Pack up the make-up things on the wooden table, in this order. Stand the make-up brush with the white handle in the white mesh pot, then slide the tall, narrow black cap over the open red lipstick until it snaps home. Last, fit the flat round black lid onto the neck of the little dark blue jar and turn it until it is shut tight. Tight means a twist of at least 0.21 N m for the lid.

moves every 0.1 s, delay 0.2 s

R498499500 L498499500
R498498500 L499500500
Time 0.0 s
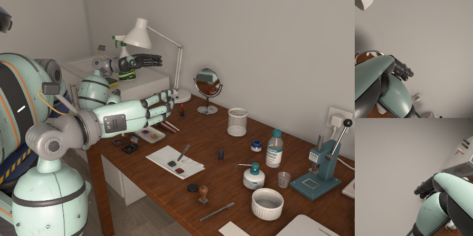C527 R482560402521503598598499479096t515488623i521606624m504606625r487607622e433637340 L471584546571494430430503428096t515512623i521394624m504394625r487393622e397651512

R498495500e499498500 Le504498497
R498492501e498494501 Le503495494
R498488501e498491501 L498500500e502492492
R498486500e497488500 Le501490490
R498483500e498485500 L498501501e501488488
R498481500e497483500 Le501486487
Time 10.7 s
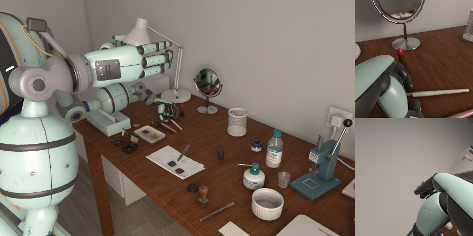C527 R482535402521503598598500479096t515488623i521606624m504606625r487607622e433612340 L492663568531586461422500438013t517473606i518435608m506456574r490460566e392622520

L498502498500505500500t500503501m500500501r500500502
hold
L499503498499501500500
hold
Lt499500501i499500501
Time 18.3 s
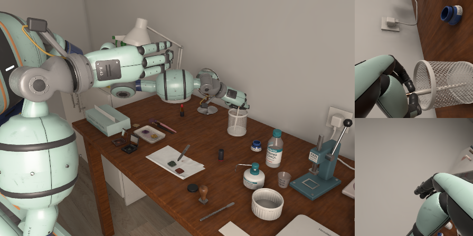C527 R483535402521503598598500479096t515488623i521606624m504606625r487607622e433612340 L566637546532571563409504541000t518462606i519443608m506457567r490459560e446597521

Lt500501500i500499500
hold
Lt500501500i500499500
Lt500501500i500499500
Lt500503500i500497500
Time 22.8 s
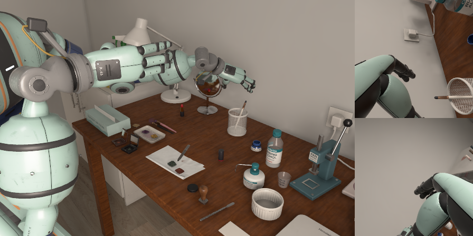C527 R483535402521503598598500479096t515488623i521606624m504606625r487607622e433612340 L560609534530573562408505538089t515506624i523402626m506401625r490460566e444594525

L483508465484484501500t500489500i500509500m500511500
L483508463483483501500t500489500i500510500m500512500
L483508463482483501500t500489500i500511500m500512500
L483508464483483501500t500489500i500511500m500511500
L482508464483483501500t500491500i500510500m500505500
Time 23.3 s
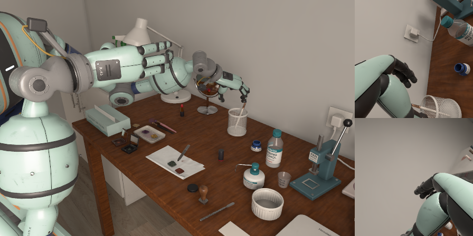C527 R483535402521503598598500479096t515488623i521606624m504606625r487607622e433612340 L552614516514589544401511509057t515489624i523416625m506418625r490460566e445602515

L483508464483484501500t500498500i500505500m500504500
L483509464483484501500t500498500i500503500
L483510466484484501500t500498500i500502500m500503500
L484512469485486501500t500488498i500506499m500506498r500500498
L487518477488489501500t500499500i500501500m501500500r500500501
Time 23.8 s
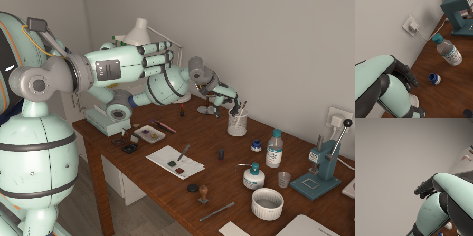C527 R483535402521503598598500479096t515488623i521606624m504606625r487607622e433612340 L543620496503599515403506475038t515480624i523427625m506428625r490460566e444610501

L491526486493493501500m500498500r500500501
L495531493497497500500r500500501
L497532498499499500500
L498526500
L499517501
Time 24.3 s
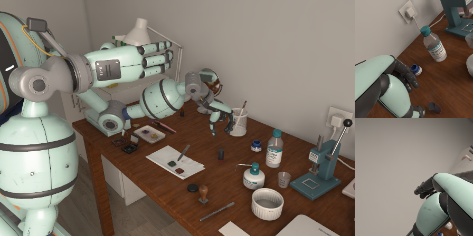C527 R483535402521503598598500479096t515488623i521606624m504606625r487607622e433612340 L538633486500600500408500461035t515478624i523429625m506428625r490460566e439617491

L499509500
hold
hold
hold
hold
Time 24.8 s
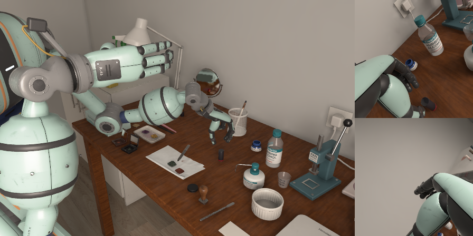C527 R483535402521503598598500479096t515488623i521606624m504606625r487607622e433612340 L539640486500600500408500461036t515479624i523428625m506428625r490460566e437619491

hold
L499498501
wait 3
L499502500
L499506500
L499511500
L500515500
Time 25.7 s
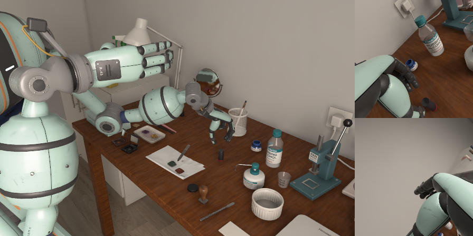C527 R483535402521503598598500479096t515488623i521606624m504606625r487607622e433612340 L539640486500600500408500461036t515479624i523428625m506428625r490460566e437619491

L500517500
L499516500
L498514500
L498510500
L499507500
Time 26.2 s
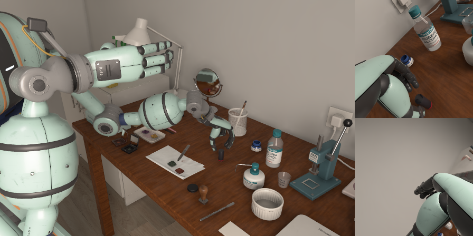C527 R483535402521503598598500479096t515488623i521606624m504606625r487607622e433612340 L539648486500600500408500461036t515479624i523428625m506428625r490460566e435620490

L499504500
hold
hold
hold
Lt500495500i500503500m500503500
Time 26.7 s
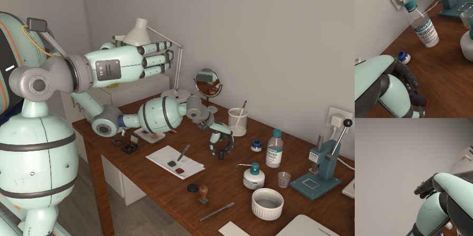C527 R483535402521503598598500479096t515488623i521606624m504606625r487607622e433612340 L539652486500600500408500461036t515479624i523428625m506428625r490460566e434620490

Lt500494500i500505500m500504500
Lt500494500m500504500
Lt500495500i500505500m500504500
Lt500496500i500505500m500504500
Lt500496500i500505500m500504500
Lt500496500i500505500m500504500
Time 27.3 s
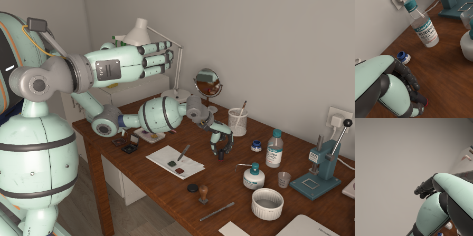C527 R483535402521503598598500479096t515488623i521606624m504606625r487607622e433612340 L539652486500600500408500461023t515472624i523434625m506433625r490460566e434620490

Lt499496500i500505500m500504500
Lt499495500i500505500m500504500
Lt499500500i500501500m500502500
Lt501495498i500502499
Lt502490496i499503498m500503498r500500497
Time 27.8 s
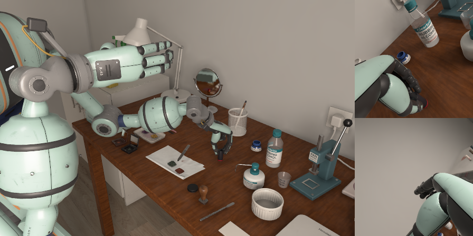C527 R483535402521503598598500479096t515488623i521606624m504606625r487607622e433612340 L539652486500600500408500461014t515468625i524441626m506438625r490460566e434620490

Lt502487496i499505498m500504498
Lm500505498r500500497
L498498500t501490497i499506498m500505498r500500497
L498495500r500500497
L499488500r500500497
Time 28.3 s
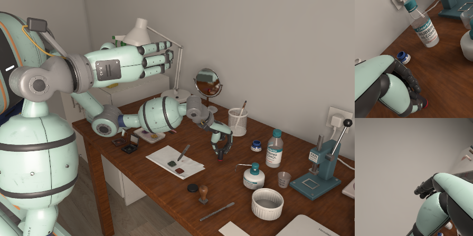C527 R483535402521503598598500479096t515488623i521606624m504606625r487607622e433612340 L539652486500600500408500461012t516466624i523441625m506437625r490460563e434620490

L499478500
L499468501r500499497
L499460501
L497460506500498500500
L493467516500496500500t500491498m500506498r500499498
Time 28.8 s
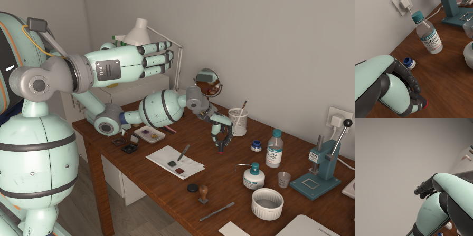C527 R483535402521503598598500479096t515488623i521606624m504606625r487607622e433612340 L539642487500600500408500461012t516466624i523441625m506437625r490459558e436619490

L488477529500493500500
L484487540500490500500
L481494548500487500500
L479496551500487501500
L479496551500487500500
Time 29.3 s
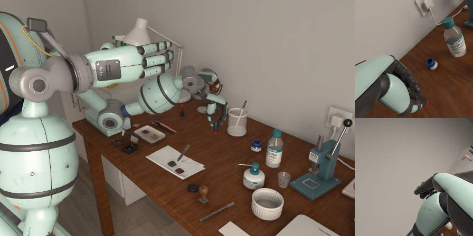C527 R483535402521503598598500479096t515488623i521606624m504606625r487607622e433612340 L534629500500600500414500450012t516466624i523441625m506438625r490458556e437617495

L480497551500487500500
L480497551500487500500t500490497i500504499m500505498r500499500
L480496551500486500500e498493519
L479496551500486500500e499493519
L479496551500487500500
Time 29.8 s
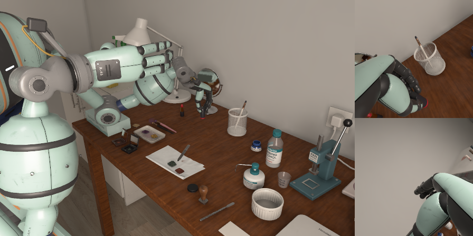C527 R483535402521503598598500479096t515488623i521606624m504606625r487607622e433612340 L524627528500600499429500430012t516466624i524441625m506438625r490457556e431617505

L479497551500487500500
L480496551501487500500
L480496551501487501500
L479496551500486500500
L480497549500487500500
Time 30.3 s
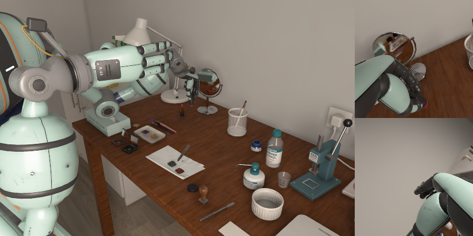C527 R482535402521503598598500479096t515488623i521606624m504606625r487607622e433612340 L514626556500600500448500415012t516466624i524442625m506438625r490457556e427615515

L481499546501488500500
L484503538501490500500
L489509525500493500500
L494513513
L497511504501499500500
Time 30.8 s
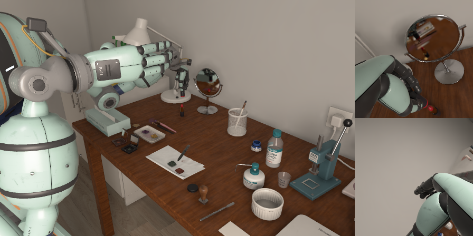C527 R482535402521503598598500479096t515488623i521606624m504606625r487607622e433612340 L505626579500600500467500405011t516466624i524442625m506438625r490457556e426611523

L498506500
L499502499
hold
hold
hold
hold
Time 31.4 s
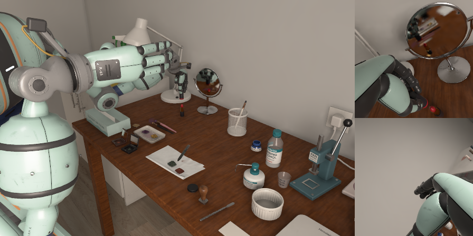C527 R482535402521503598598500479096t515488623i521606624m504606625r487607622e433612340 L504630582500600500469500405011t516466624i524442625m506438625r490457556e425611523

hold
L498500499
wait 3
L499504498
L499509497
L498511497
L498510498
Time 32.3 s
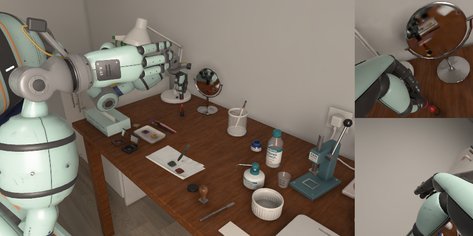C527 R482535402521503598598500479096t515488623i521606624m504606625r487607622e433612340 L504631581500600500469500405011t516466624i524442625m506438625r490457556e425612523

L498510499
L498510499
L499509499
L499508499
L498506498503500499500
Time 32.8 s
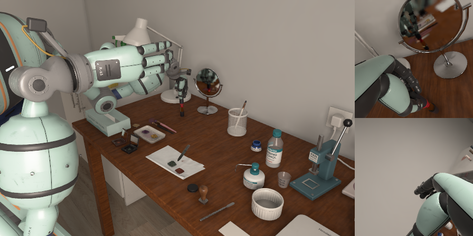C527 R482535402521503598598500479096t515488623i521606624m504606625r487607622e433612340 L504637580500600500469500405011t516466624i524442625m506438625r490457556e423613521

L499504497506500500500
L502502497505500505500
L503501500502500510500
L502501504494499509500
L499502506487499503500
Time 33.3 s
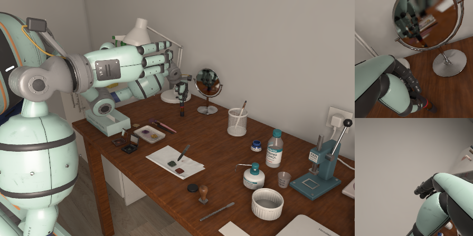C527 R482535402521503598598500479096t515488623i521606624m504606625r487607622e433612340 L505640579497600506469505405011t516466624i524442625m506438625r490457556e423615520

L496502506487499495500
L493503504490500490500
L492504500497500487500
L492504496503500486500
L494505493509499490500
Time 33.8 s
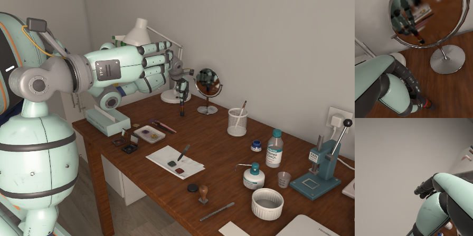C527 R482535402521503598598500479096t515488623i521606624m504606625r487607622e433612340 L505640581497599490469490405011t516466624i524442625m506438625r490457556e427611522

L497502493514499496500
L501501493514500504500i499503499m500506497e502501495
L504500495509500509500
L503500500501499510500
L502501504493499508500
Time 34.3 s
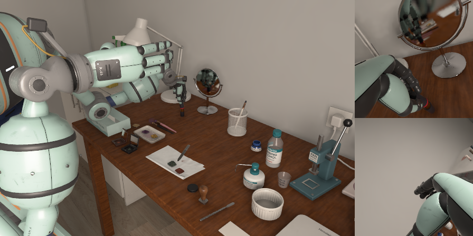C527 R482535402521503598598500479096t515488623i521606624m504606625r487607622e433612340 L504642579508599507469509405011t516466624i524442625m506438625r490457556e418618517

L499501505492500503500
L497501502494500497500
L496500501497500496500
hold
hold
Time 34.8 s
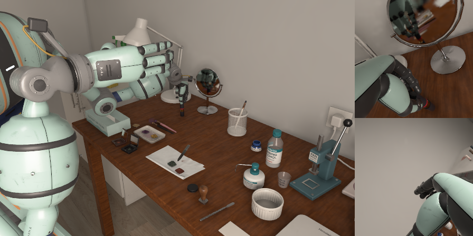C527 R483535402521503598598500479096t515488623i521606624m504606625r487607622e433612340 L505643580498600501469500405011t516466624i524442625m506438624r490457556e423614519

L499500499
Lt500487496i499504499m500507498
L498503500t501481493i498507498m500510496
L498506500t501480492
L498508499i498509497m499512495
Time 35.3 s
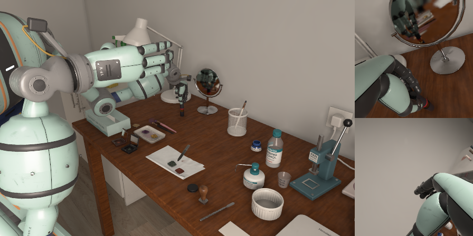C527 R483535402521503598598500479096t515488623i521606624m504606625r487607622e433612340 L505643580500600500469500405011t516466624i524442625m506438624r490457556e423615519

L499508499
L499507500t500481493
L498507500
L498509500
L498511499
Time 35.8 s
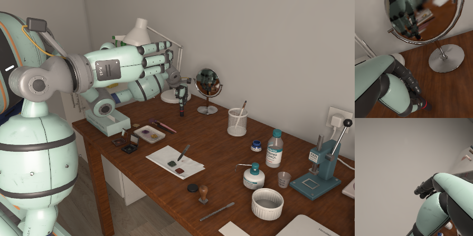C527 R482535402521503598598500479096t515488623i521606624m504606625r487607622e433612340 L505646580501600500469501405010t516465624i523442625m505438625r490457556e422615519

L498511499
L497512500
hold
L497510500
Li499505498
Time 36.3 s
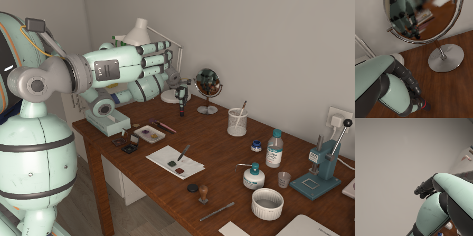C527 R482535401521503598598500479096t515488623i521606624m504606625r487607622e433612340 L505647580501600501469501405009t516465624i523444625m505438624r490457556e422615518

hold
Lt499482493m501510496
L497506500t499484495i499503499m501509497
L497502500t498486495i500502499m501508497
L497498500t498487496m500507498
L497494500t498488496
L498491500i499502500
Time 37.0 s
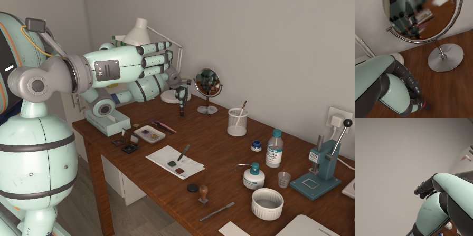C527 R482535402521503598598500479096t515488623i521606624m504606625r487607622e433612340 L505647580501600501469501405009t516465624i523444625m507438624r490457556e422615519

L499490500t499489497i499501500
hold
Lt500490497
Lm499509496
L498499499
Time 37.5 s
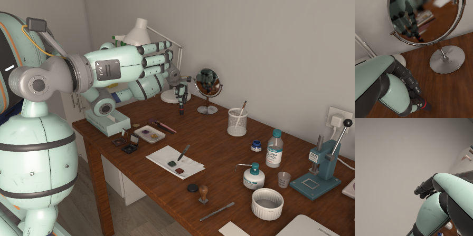C527 R482535402521503598598500479096t515488623i521606624m504606625r487607622e433612340 L505644580500600500469500405010t515465624i523443625m507437625r490457556e423615519

hold
hold
hold
L499502500
L499505500
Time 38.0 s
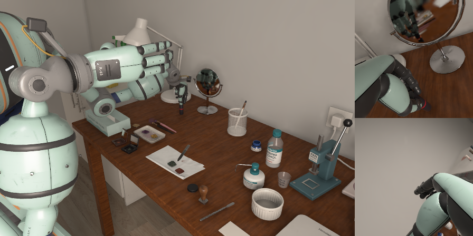C527 R482535402521503598598500479096t515488623i521606624m504606625r487607622e433612340 L504644580500600500469500405010t515465624i523443625m506437625r490457556e423615519

L499506500
L498505500
hold
hold
hold
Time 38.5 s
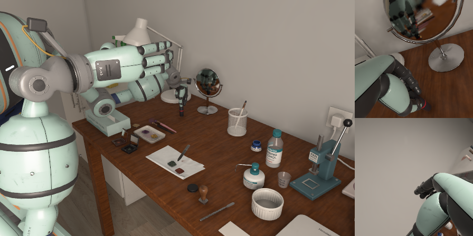C527 R483535402521503598598500479096t515488623i521606624m504606625r487607622e433612340 L505647580500600500469500405010t515465624i523443625m506437625r490457556e423615519

Lt500495499i500501500m500505499
Lt501500500i500501500m500501500
Lt500501500i500499500m500499500
hold
Lt499500500i500498500m500499500
Lt500501500i500498500m500499500
Lt500505500i500494500m500495500
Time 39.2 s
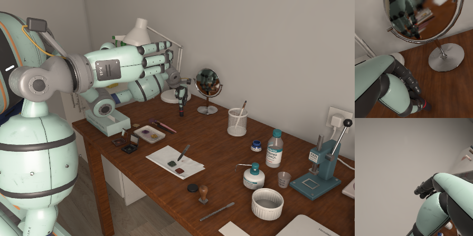C527 R482535402521503598598500479096t515488623i521606624m504606625r487607622e433612340 L504647580500600500469500405013t515467624i523442625m506436625r490457556e422615519

Lt500510499i500489500m500491499r500502505
Lt500510500i500488500m500491500r500501505
Lr500501505
Lm500499500r500501505
Lm500501500r500501505
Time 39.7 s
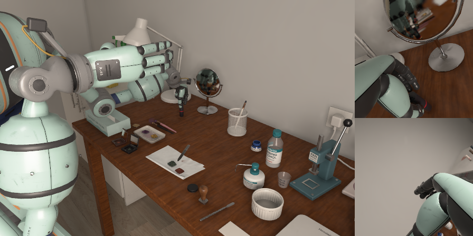C527 R483535402521503598598500479096t515488623i521606624m504606625r487607622e433612340 L504647580500600500469500405033t515477624i523431625m506427625r490458560e422615519

L499498499m500502500r500501504
L499495499
L499488500
L498480500
L498473500
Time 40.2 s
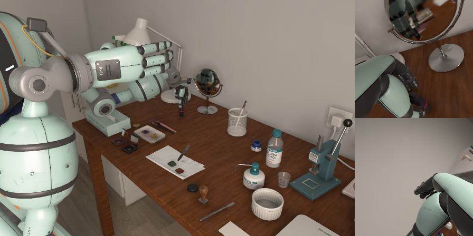C527 R483535402521503598598500479096t515488623i521606624m504606625r487607622e433612340 L505646580500600500469500405036t515479625i523428625m506428625r490460566e423615519

L499468500
L499470500
L499478500
L499488500
L499495499
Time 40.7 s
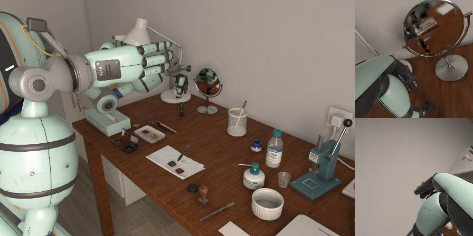C527 R482535402521503598598500479096t515488623i521606624m504606625r487607622e433612340 L504632580500600500469500405036t515479625i523428625m506428625r490460566e425613521

hold
hold
L498500500
hold
hold
L498500501
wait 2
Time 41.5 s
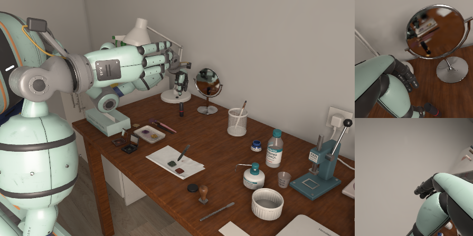C527 R483535402521503598598500479096t515488623i521606624m504606625r487607622e433612340 L505630580500600500469500405036t515479625i523428625m506428625r490460566e426612521

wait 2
Ri501500500r500492501
Ri502500500m501500500r500462496
Rm502500500r502437471
Ri502500500m502500500r502446450
Rr503471453
Rr501495472
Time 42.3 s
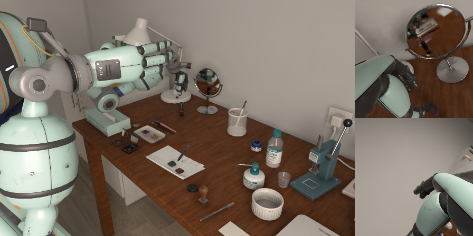C527 R483535402521503598598500479096t515488623i523605624m505606625r487568617e433612340 L504630580500600500469500405036t515479625i523428625m506428625r490460566e426612522

hold
Rr500501495
R497501501t500503501i500494501m500497500
R498505503t500507501i500490501m500493500
R499505504t500510501i500488501m500490500
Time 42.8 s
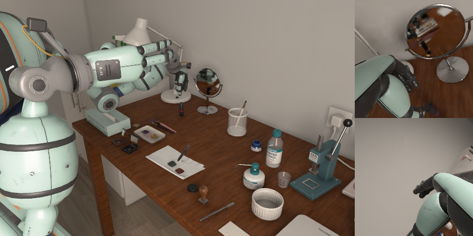C527 R483535402521503598598500479096t515488623i524605624m506606625r490540567e433612340 L504630580500600500469500405036t515479625i523428625m506428625r490460566e426612522

R498502502t500511501i500489500m500489500
Rt500510500i500490500m500489500
Rt500511500i500489500m500489500
Rt500511500i500490500m500489500
Rt500510500i500496500m500490500
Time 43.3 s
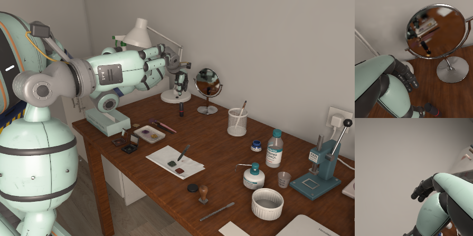C527 R483537403521503598598500479075t515501625i524589626m506593625r490541566e431614340 L504630580500600500469500405036t515479625i523428625m506428625r490460566e426612522

R497498501t500504500i500497500m500495500
R497497501t500503500m500497500
R497496501i500498500m500498500
R497497501t500511499i499493499m500494499r500500498
Rt500501500i500500499m500499500r500499500
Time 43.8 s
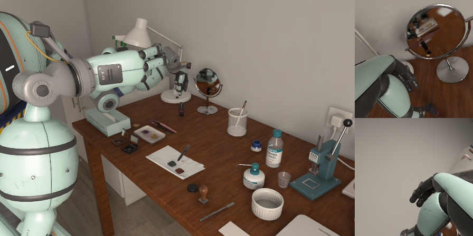C527 R483537403521503598598500479053t515512625i524580626m506581625r490541566e431613340 L504630580500600500469500405036t515479625i523428625m506428625r490460566e426612522

Ri500502500
Rt500496500r500500501
hold
R496498502501499500500
R495498505502497500500
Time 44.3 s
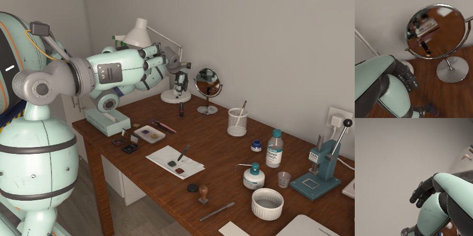C527 R483536403521503598598500479050t515515624i524580625m506579625r490540566e431613340 L504630580500600500469500405036t515479625i523428625m506428625r490460566e426612522

R495497508503495501500
R495497511504493502500e500500500
R495498513505491503500e500500498
R493497515507489504500e499501500
R491496517509488505500e499502502
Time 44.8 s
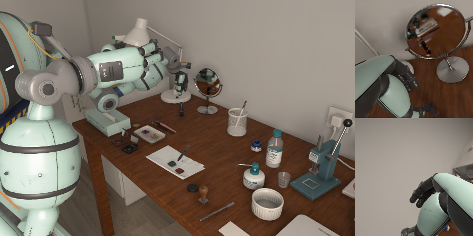C527 R481535407512498599599502488050t515514624i524580625m506579625r490540566e431614341 L504630580500600500469500405036t515479625i523428625m506428625r490460566e426612522

R490494518510486505500e499502503
R489494519511484507500e499502503
R488492518513483509500e499501503
R488491517515482510500e499502503
R488489515517482512500e500502503
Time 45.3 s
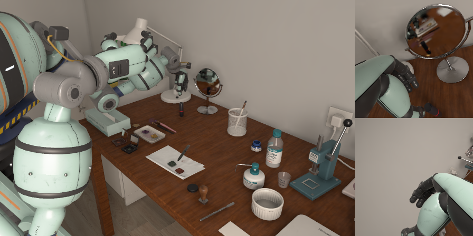C527 R475532416488480597598513515050t515514624i524580625m506579625r490540566e431614342 L504630580500600500469500405036t515479625i523428625m506428625r490460566e426612522

R490487513518481515500e501501503
R493486510519481517500e500501504
R497487507521481519500e500501504
R502488505522481521500e500502504
R509489502522482524500e501501506
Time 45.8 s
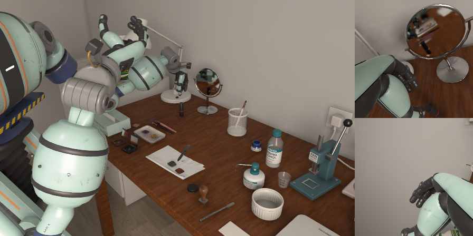C527 R470524422467443575581525554050t515514624i524580625m506579625r490540566e431615344 L504630580500600500469500405036t515479625i523428625m506428625r490460566e426612522

R516491500522483527500e501500507
R524496499522483530500e500501508
R531502498522484532500e500502509
R538509499522485535500e500503511
R543519501521487538500e499503512
